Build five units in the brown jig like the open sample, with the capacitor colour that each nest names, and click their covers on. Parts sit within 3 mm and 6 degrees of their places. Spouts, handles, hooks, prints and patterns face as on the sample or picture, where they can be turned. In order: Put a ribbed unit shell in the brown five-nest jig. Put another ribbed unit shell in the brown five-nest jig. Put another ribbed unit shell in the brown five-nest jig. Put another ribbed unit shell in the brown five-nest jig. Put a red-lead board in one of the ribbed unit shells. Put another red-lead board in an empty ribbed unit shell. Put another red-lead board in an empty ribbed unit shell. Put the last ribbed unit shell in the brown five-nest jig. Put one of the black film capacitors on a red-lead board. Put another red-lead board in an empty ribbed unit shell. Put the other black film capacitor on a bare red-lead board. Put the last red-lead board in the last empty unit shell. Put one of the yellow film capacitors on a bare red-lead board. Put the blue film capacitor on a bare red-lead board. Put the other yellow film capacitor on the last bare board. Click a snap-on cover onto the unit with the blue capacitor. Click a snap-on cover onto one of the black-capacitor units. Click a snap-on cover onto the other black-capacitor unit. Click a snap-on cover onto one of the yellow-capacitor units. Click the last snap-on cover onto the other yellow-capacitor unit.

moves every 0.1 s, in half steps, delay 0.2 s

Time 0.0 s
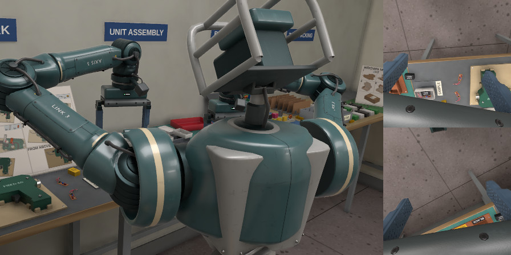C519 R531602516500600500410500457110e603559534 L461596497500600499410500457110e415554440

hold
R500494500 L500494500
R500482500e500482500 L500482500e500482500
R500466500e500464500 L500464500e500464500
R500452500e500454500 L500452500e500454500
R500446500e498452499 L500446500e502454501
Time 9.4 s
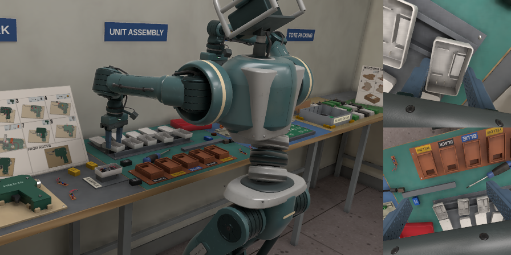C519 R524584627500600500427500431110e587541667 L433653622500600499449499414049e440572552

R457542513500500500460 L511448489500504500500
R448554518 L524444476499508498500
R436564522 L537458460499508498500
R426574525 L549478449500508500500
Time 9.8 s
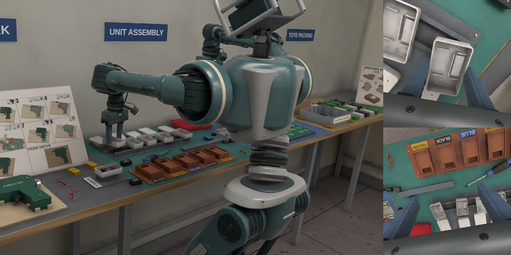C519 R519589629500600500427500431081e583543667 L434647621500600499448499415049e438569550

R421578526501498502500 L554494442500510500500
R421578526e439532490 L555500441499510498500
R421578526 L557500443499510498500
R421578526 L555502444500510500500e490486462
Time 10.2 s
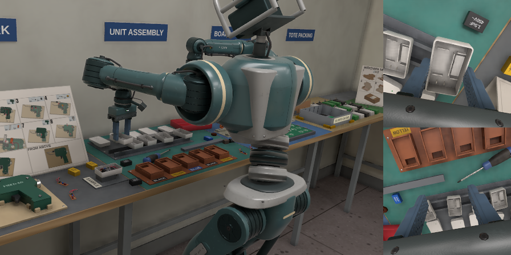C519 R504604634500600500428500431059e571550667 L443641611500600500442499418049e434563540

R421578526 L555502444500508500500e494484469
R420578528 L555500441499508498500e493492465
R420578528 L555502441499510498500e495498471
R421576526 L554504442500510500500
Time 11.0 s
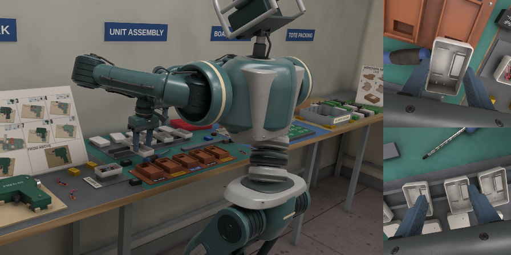C519 R471638645501600500429501430059e542570654 L468642585500600500431500427049e431561525

R481516508 L518510481
R492506503
hold
hold
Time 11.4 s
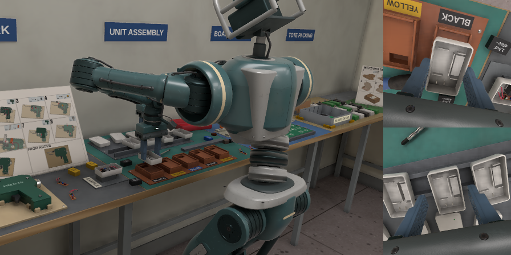C519 R465644647500600500429500430059e538574650 L474644579500600500428500431049e431563524

R495512507 L500508500
R491526512 L500518500
R493534511499500498500 L500526500500502500500
R498532504 L500526500
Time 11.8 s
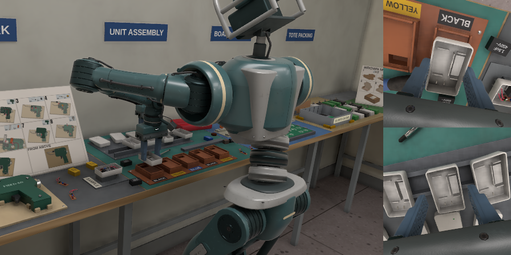C519 R464645649500600501429500430059e537574650 L474645579500600500428500431049e431563524

R498524501 L502524499
R500518500 L500522500
L500516500
R500502500 L500510500
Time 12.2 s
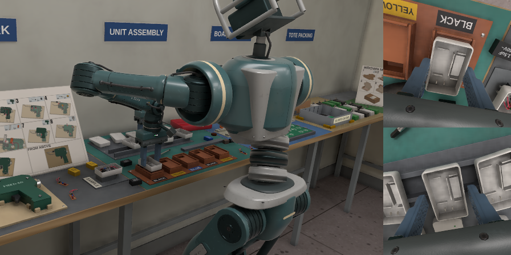C519 R463651650501600500429500430059e536578648 L474651579500600500427500432049e431566525

hold
hold
hold
R500500500500500500486 L500502500500500500510
L500502500500500500509
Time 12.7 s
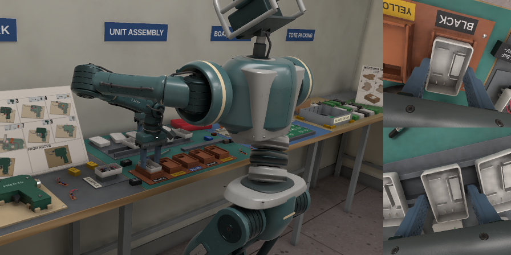C519 R463652650500600500429500430059e536579647 L474652579500600500427500431049e431567526

hold
hold
R500490500 L500490500
R500472500500500500494 L500472500e501480494
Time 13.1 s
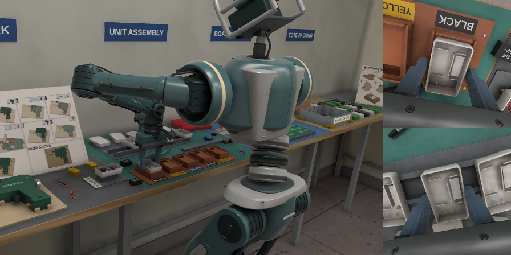C519 R463652650500600500429500430049e536579647 L474653579500600500427500431058e431568526

R512456496 L490458510500498500500e498472491
R535448490 L473452524500496500500e499470493
R559456481 L458462541500496500503e501478502
R574474467 L452478558500496500500e503486520
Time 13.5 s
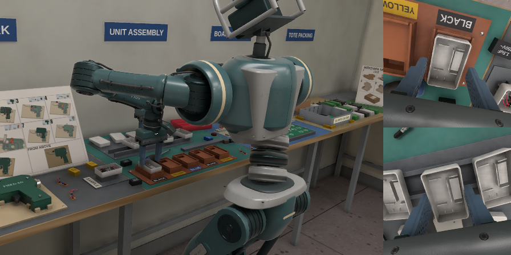C519 R465646649500600500429500430049e540574652 L473647580500600500428500431058e431563525

R581492454 L452494568500494500500e507498538
R582498448500502500500 L453498576500494500500e509502547
R579502445 L455500579500496500500e512506554
R575500443 L459498581500496500500
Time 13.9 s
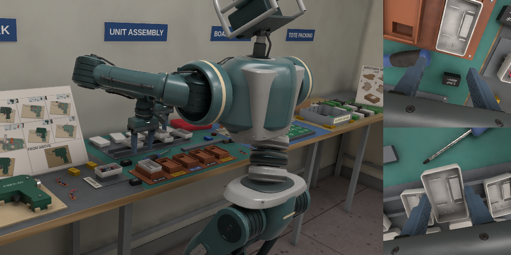C519 R478641643500600501429500430049e549570660 L464643591500600500430500429061e431561529

R571502439 L463500583500496500500
R567502437 L467500587501494502500
R560506434 L471504589501494502500
R554510432e500498500 L478508589
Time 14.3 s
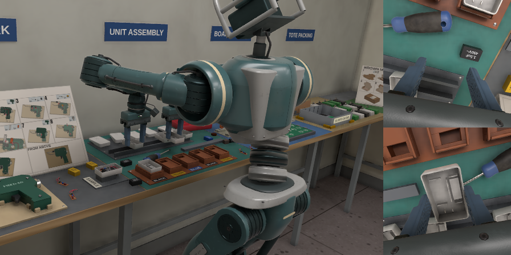C519 R494641631499600501428500431049e558568664 L455643608501600499432500426061e434563540

R539514433 L487512584500496500500
R520512438 L501512576503494500500
R507510454 L508510555
R500506477 L505506526501498502500
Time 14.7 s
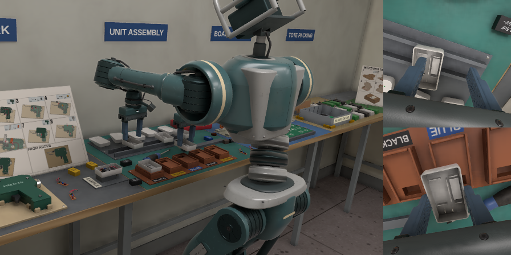C519 R504642617499600501428500431049e559568665 L451644626501600499435500424061e442567556

hold
R500500500 L500500500
hold
R500504500 L497506502
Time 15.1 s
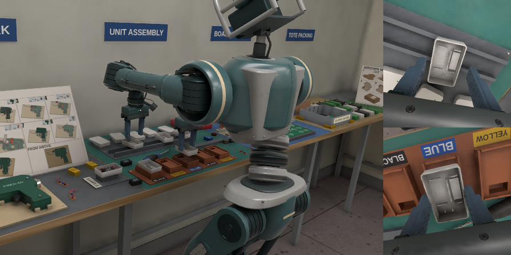C519 R505644611499600501428500431049e555570663 L452645633500600499437500423061e446569562

R500512503 L493518508
R500520503 L492530509
R500524503 L494532505
R500524500 L497526502500500500500
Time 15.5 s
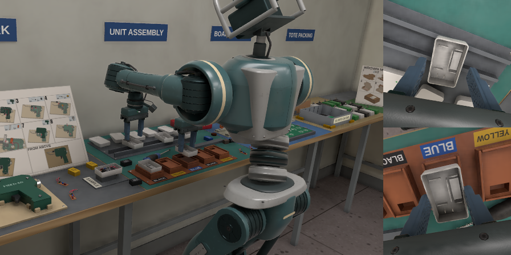C519 R505646611500600501428500431049e555571663 L451649635500600500437500423061e447572563

R500522500 L500520500
R500518500 L500512500
R500514500
R500508500
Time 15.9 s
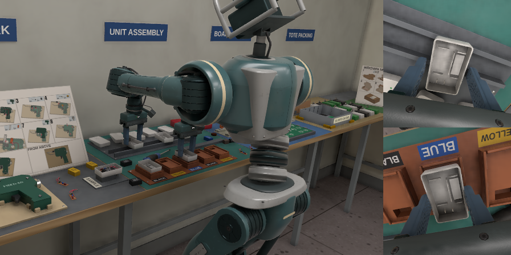C519 R505651611500600501428500431049e555574662 L450653635500600499437500423061e448574564

hold
L500500500
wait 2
R500502500500502500510 L500500500500500500485
R500502500500502500509
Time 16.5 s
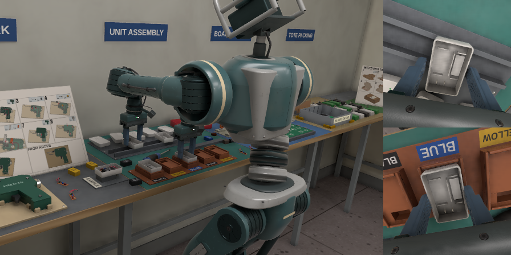C519 R505652611500600501428500431049e555574662 L450653635500600500437500423061e448574564

R500500500500500500500
L500500500500500500494
R500490500 L500490500
R498472501 L500472500
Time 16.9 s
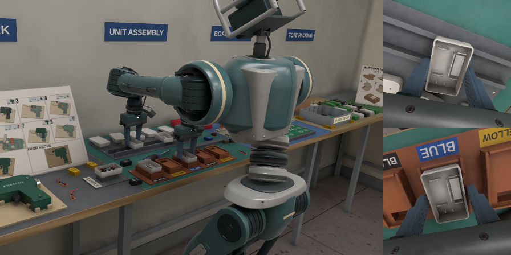C519 R505652611500600501428500431058e555574662 L450653635500600500437500423049e448574564

R498460520 L501454489
R497458551500502500500 L504444466500502500500
R494468576500504500503 L515450445500504500500
R488482588500506500500 L533470428499506498500
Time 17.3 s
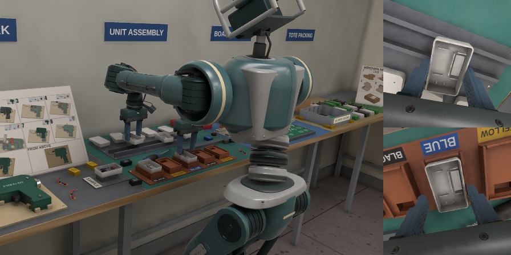C519 R505645616499600501427500431058e558570664 L451645632500600500436500423049e445569560

R482494590 L546488423499506498500e468474444
R474498587500504500500 L553498422e477474455
R469500580500504500500 L560500427499504498500e483480462
R465502576500504500500 L566502432499506498500e488492471
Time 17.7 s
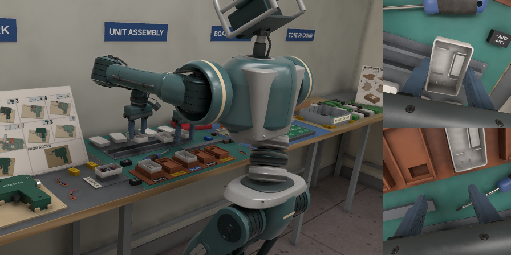C519 R502642632500600501426500433061e565568667 L458641618500600500433500425049e439564551

R460502572500504500500 L568502438500506500500e494492482
R455502569503504500500 L574504442500504500500e496494488
R454502564503504500500 L575508446497504500500
R452502561500504500500 L574512452497506500500
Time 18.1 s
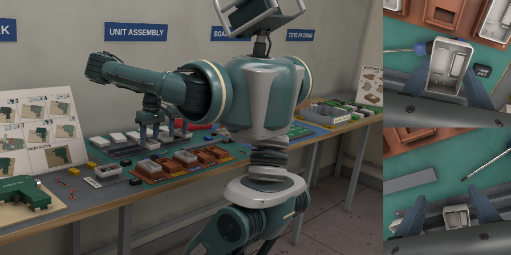C519 R493643650500600500423500436061e564569667 L474641603500600500431500428049e436560543

R453506553500506500500 L569516461500506500500
R457508536 L558518477500504500500
R471506521501504502500 L541514488499504498500
R486502508
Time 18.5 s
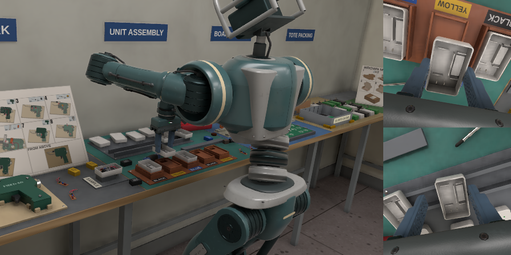C519 R485644660500600500421500438061e558570664 L486643595500600500428500430049e436561545

R497500502 L504500499
hold
hold
R495514507 L500508500
R492526509 L500518500503500500500
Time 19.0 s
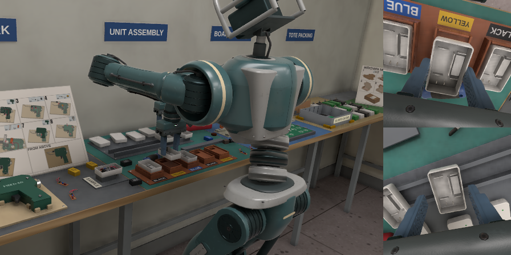C519 R482644662500600500420500439061e555572663 L490645594500600499427500431049e438563548

R492534506 L500524500
R495530504 L499526498
R498522501 L497524500
R500516500 L498520501
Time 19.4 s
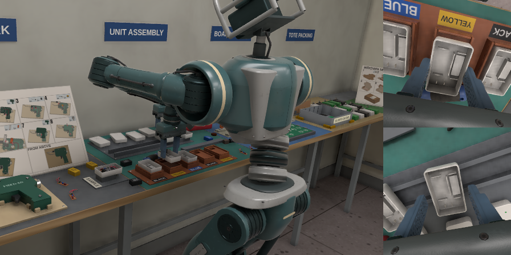C519 R481648663500600500420500439061e553574662 L490648594500600500427501431049e438565548

R500508500 L501516502
L501510502
L500506500
hold
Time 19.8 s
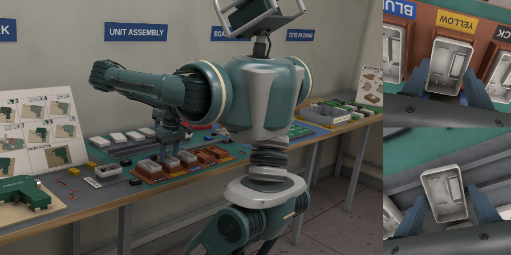C519 R481652663500600500420500439061e553576661 L490652594500600500427500431049e438567549

hold
R500500500500500500485 L500502500500500500510
L500502500500500500509
hold
hold
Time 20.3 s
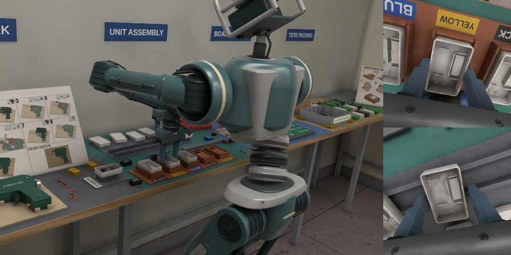C519 R481652663500600501420500439061e553576661 L490653594500600500427500431049e438568549

hold
hold
hold
hold
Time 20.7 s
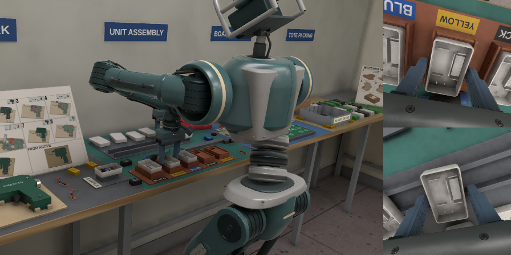C519 R481652663500600501420500439054e553576661 L490653594500600500427500431058e438568549

R500500500500500500494
hold
R500490500 L500490500
R500472500 L499472498
R505458496 L490458490500502500500
R516452488500498500500 L473454473500504500500
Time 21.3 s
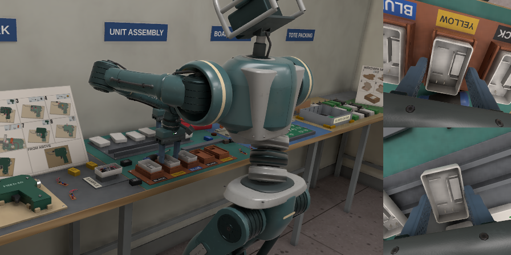C519 R481650663500600501420500439049e553575661 L490650594500600500427500431058e438566549

R529460475499496498500 L451462454500504500466e475468430
R538472465499496498500 L436478438500506500500e471474405
R545486460 L426492429498506501500e475484395
R548496457500498500500 L422500427498506501500
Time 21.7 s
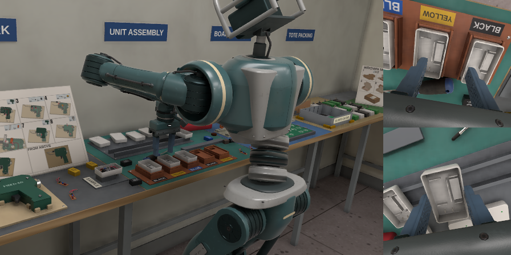C519 R486641658500600500422500438049e559570665 L481643586500600501425501434048e433560535

R548500457500496500500 L422500427498506501500
R548500457e533486512 L421500425500506500500
R548500457499496498500 L421500425498506501500
R548500454499496498500 L422500427498506501500
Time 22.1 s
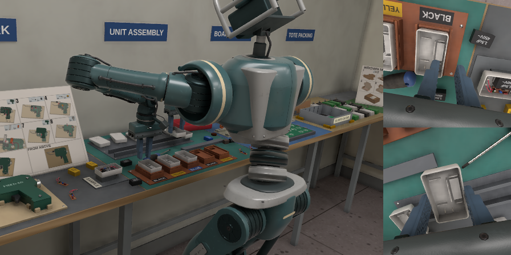C519 R496641650499600501423500436049e567567668 L464642570500600500422500437024e430560509

R548500457500496500500 L422502427498506501500
R548500457 L422502427500506500500
R548500457500496500500 L421500425498506501500
R548502457 L422500427498506501500
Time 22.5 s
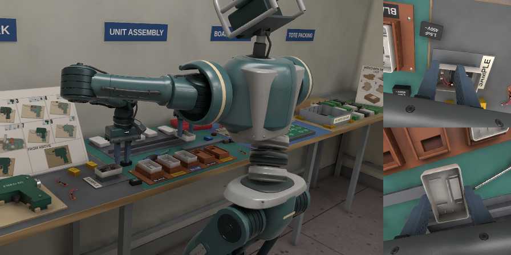C519 R506641640499600501425500434049e573566669 L448643555501600500420501441024e436563485

R548506457499496498500 L422500427498506501500
R548510457 L422504427498506501500
R543512461500498500500 L427512430498506501500
R538512467500496500500 L436522438498506501500
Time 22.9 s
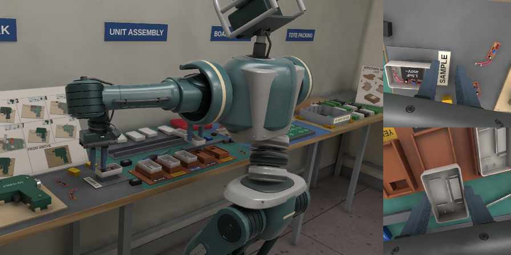C519 R516642631500600501427500432049e577567670 L432643539500600500417500444024e445567469

R527510476 L447526453498506501500
R511506489 L461526464500506500500
L477520477500506500500
L489510489
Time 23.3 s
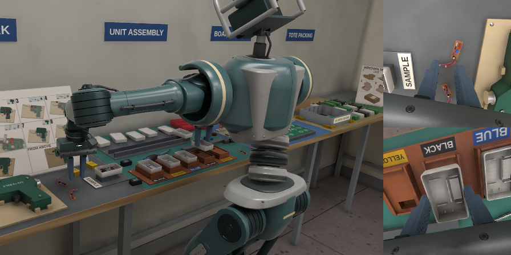C519 R522644626499600501428500431049e579568670 L421647529500600499415500447024e449568464

hold
hold
hold
R500508500 L501516502
R501518502 L504534502
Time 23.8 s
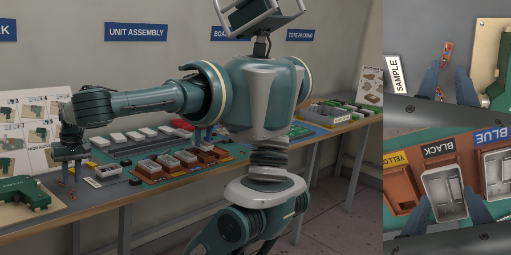C519 R521644626500600501428500431049e578569670 L419649527500600499414500449024e449569464

R500524503 L503542500500498500500
R500524500 L500540500
R500524500 L500530500
R500520500e494502499 L500522500
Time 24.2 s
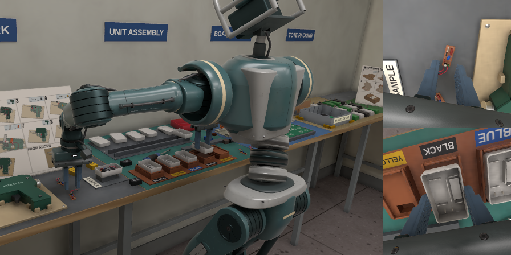C519 R521648627500600501428500431049e578571670 L419656527500600499414500448024e447569466

R500516500e494500499 L500510500
R500510500501500502500e500504500
R500506500
hold
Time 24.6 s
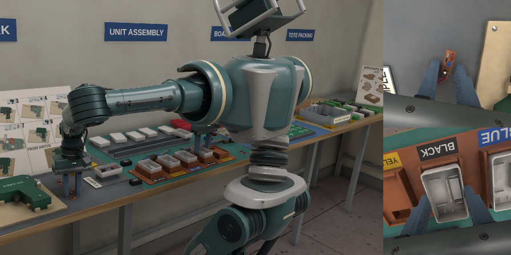C519 R521652626499600501428500431049e577572670 L419660527500600499414500448024e446569467

hold
R500500500500500500510 L500500500500500500484
R500500500500500500509
hold
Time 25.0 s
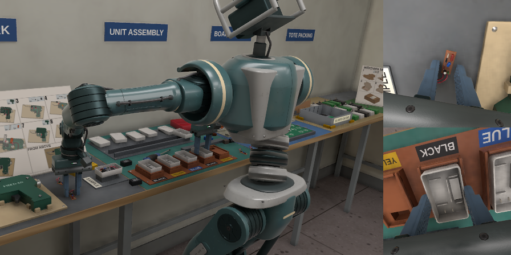C519 R521652626499600501428500431049e577572670 L420660527500600499414500448023e446569467

hold
L500500500500500500497
hold
R500498500 L500498500
R500482500 L500482500
R505464503 L501462502
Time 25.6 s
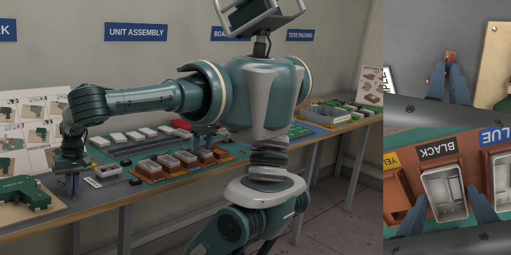C519 R521652626499600501428500431058e577572670 L420660527500600499414500448008e446569467

R522456515 L508442507498498504500
R542460531500500500466 L515432516496494508500
R564476546 L539438536493492511500
R577490556 L560454557493492511500
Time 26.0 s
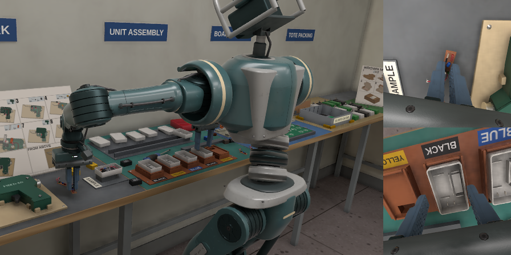C519 R524645628499600501428500431057e585568671 L420651528498600499415498447008e449568464

R583498560 L574476571493494511500
R583500560 L577494575495492509500
R584500558 L578502576495492509500
R584500561 L579500578496492511500e447484613
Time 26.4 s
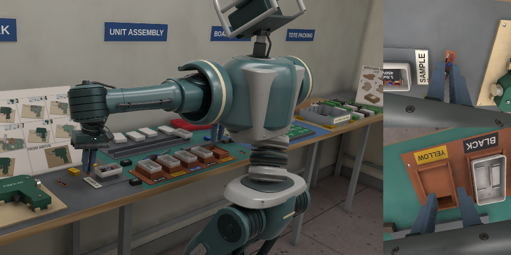C519 R538642639499600501428500431025e603566670 L431642538491599494418489444008e444567470

R584500561 L581500576496492511500
R583502560 L578500576496492511500
R583504560 L579502575496492511500
R583506560 L579502575496492511500
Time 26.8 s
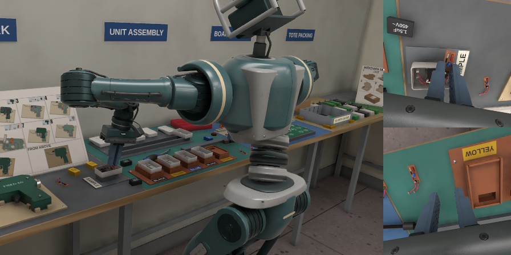C519 R559642653499600501428500431024e633567659 L449642556482598489423479439008e431564500

R576514555 L573506570496492511500
R566522548 L563508560496492511500
R549526536 L547510547497494510500e521508604
R535522526 L536510536497494510500
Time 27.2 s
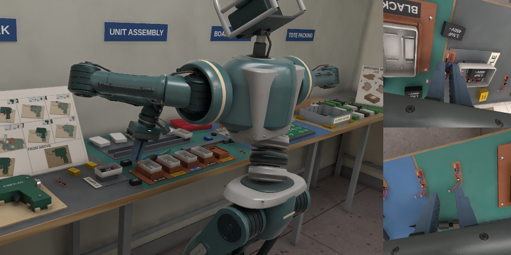C519 R575645664500600501428500431024e647568647 L465643571475595485429471436008e431567530

R518512514 L519506518
R507504505 L508502507
hold
hold
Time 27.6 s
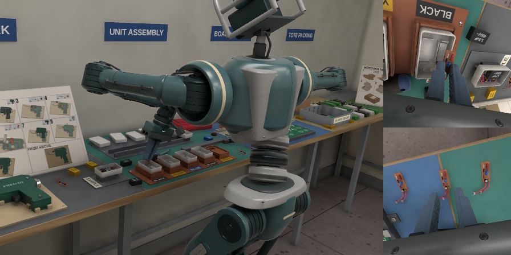C519 R582648669500600501428500431024e649569645 L471645577470594482433466434008e434568541

hold
R500518500 L499506498
R500534500 L499512498
R500542500 L498518501
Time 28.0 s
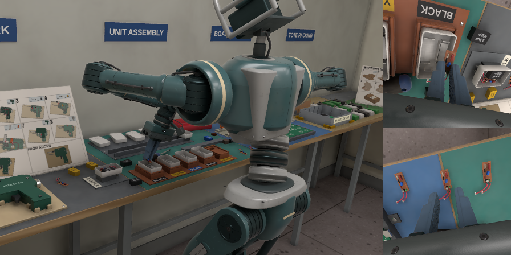C519 R582650669500600501428501431024e648569645 L471645577470594482433466434008e434568541

R498538501 L500520500
R500530500 L500520500501500502500
R500520500 L500516500
R500512500 L500512500
